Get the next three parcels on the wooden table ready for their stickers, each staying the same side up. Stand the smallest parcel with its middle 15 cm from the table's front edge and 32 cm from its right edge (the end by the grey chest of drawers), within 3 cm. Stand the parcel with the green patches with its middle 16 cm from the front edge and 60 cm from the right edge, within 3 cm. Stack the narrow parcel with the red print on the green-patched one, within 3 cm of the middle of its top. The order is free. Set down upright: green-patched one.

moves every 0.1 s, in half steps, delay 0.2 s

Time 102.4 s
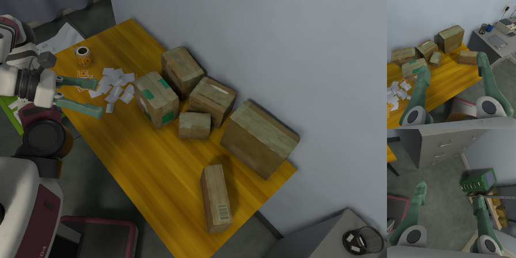C560 R464648200561573470496466406100e388613175 L452631347585550517533474409100e391627391

hold
R500496500 L500496500
R500484500e500484500 L500484500e500484500
R500468500e500466500 L500468500e502466501
R500454500e499456502 L500454500e497456498
R500448500e495454507 L500448500e488454492
R500452500e498458503 L498452499e493458495
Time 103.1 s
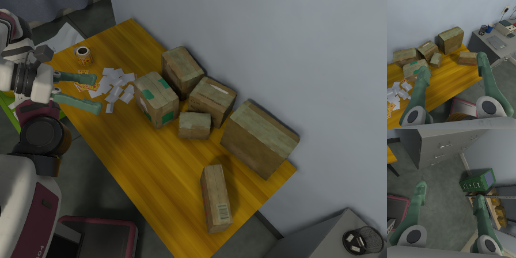C560 R464641200561573470496466406100e388607176 L452625347585550517533474409100e391621391

R500460500e500460500 L498460499e500460500
R500462500e501460498 L500462500e502460501
R500462500e501460498 L502462501e502460501
R500460500e500460500 L502460501e502460501
R500466500e502462497 L500466500e507462505
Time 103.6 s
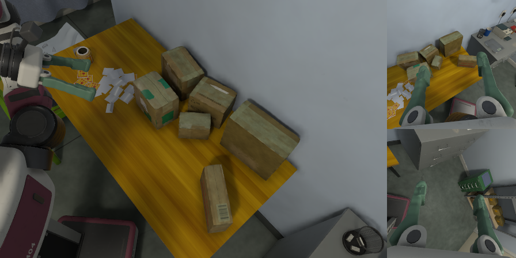C560 R464629200561573470496466406100e388595176 L452612347585550517533474409100e390609390

R500482500e507472493 L498482499e512472508
R500496500
hold
hold
hold
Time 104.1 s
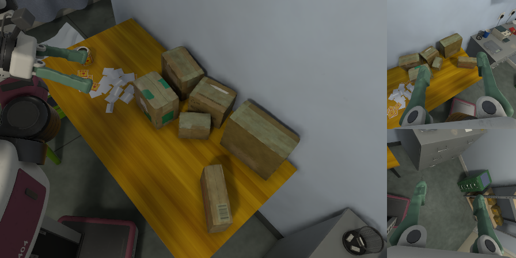C560 R464624200561573470496466406100e388589175 L452608347585550517533474409100e391603391

hold
L500484500
L502470501
L500464500
L498468499
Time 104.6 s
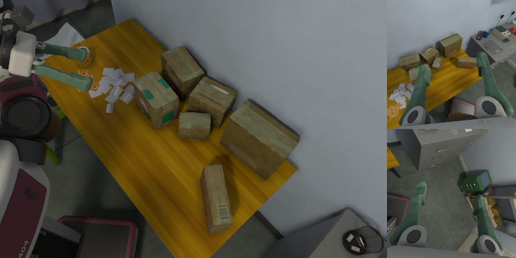C560 R464624200561573470496466406100e388589175 L452605347585550517534474409100e388602389

L500480500
hold
hold
hold
hold
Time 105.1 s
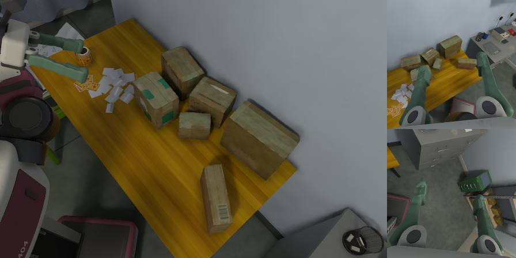C560 R464624200561573470496466406100e388589175 L452600347585550517533474409100e385601387

L503498499
L512494503
L529490510502500501500
L548486518
L564486524501500503500
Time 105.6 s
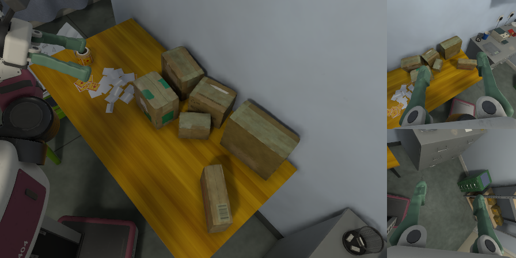C560 R464624200561573470495466406100e388589175 L455599348585550517533474409100e387600387

L580490532501500503500
L593498544502498504500
L604508557501494506500
L614526568500492507500
L616548582502488508500
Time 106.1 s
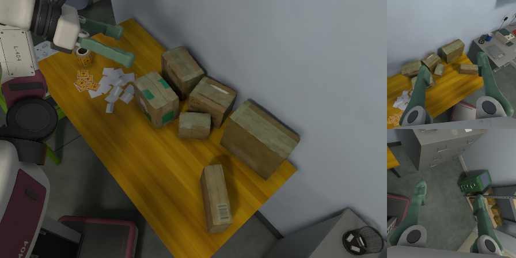C560 R464624200562573470496466406100e388589175 L478598359582554519536476410100e404597391

L615572598504484512500e574536523
L608598612504480515500e565546522
L591624622506478519500e557558522
L566644627509476523500
L539660631510474524500
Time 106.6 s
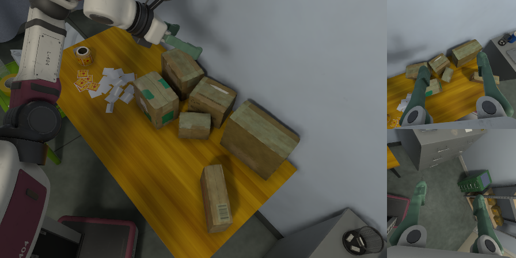C560 R464624200561573470496466406100e388590175 L509621386570564532552485416100e423609398

L510670630512474528500
L482668623514476529500
L458660612514478529500
L441644598513480531500
L435622581512484528500
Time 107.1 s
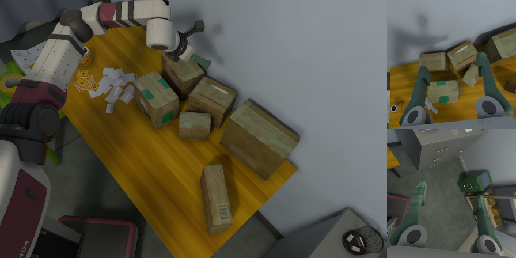C560 R465624200561573470496466406100e388590175 L510667421542574552570510429100e428629402

L437600564510488524500
L445574545508490520500
L461548529505494513500
L481522514503496507500
hold
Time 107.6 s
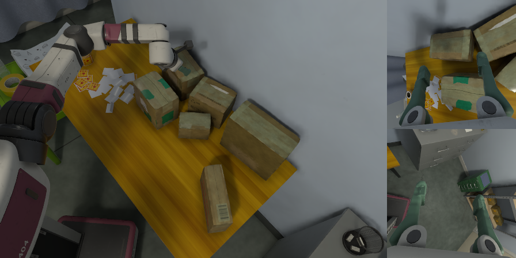C560 R464624200561573470496466406100e388589175 L495692437521576562573530438100e424641403

L499500497500500500500
hold
hold
L499514502500500500470
L497530501
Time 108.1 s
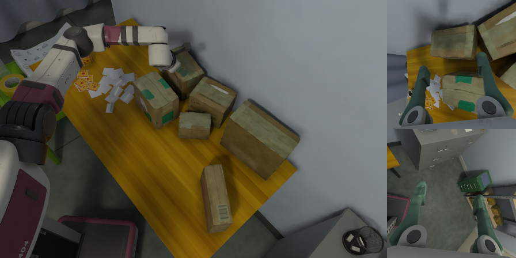C560 R464624200561573470496466406100e388589175 L494692437520576562573531439100e424641403

L497548498
L497564498
L497572498
L499570497
L499560497
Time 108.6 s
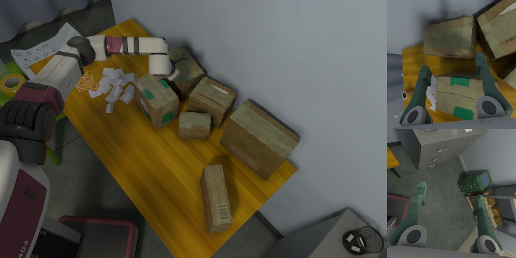C560 R464624200561573470496466406100e388589175 L494707437520576562573531439085e424653402

L498550499
L500536500
L498524499
L495514494
L485504490
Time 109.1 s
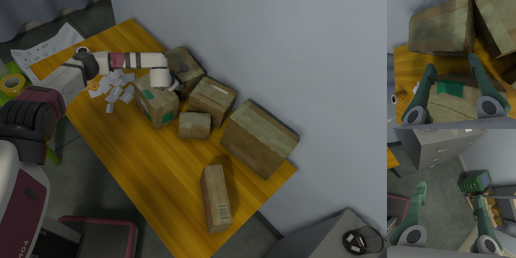C560 R464624200561573470496466406100e388589175 L494719437520576562573531439070e424662399

L478500483
L471498478
L464500471
L456500465
L449502461
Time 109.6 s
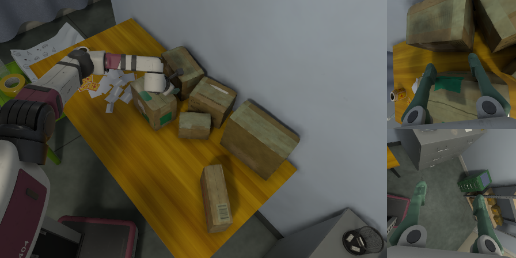C560 R464624200561573470496466406100e388589175 L487720432520576562573531439070e419660400

L448502460
L448502460
L448502460
L449500458
L449500458
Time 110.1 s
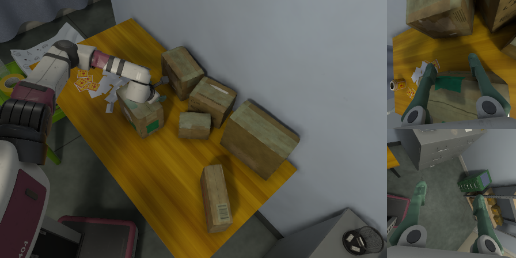C560 R464624200561573470495466406100e388589175 L473720421520576562573530439070e410652403

L451502462
L453502466
L460500470
L468500476
L478502483
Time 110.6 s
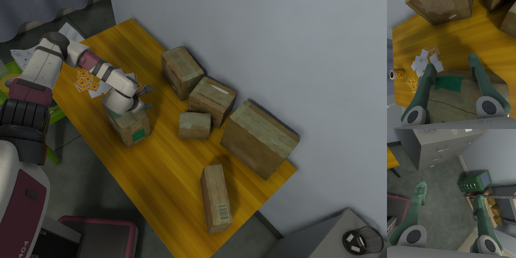C560 R464624200561573470495466406100e388589175 L460720410520576562573530439070e406646403

L485502487
L491502492
hold
hold
hold
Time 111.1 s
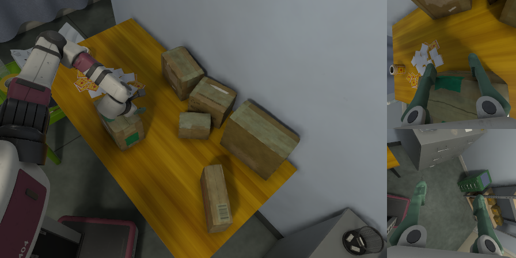C560 R464624200561573470496466406100e388589175 L457720407520576562573531439070e404646403

L504484505500500500526
L510466510
L523454509501506503500
L534452506500512507500
L554470503495522507500
L573492496491530503500
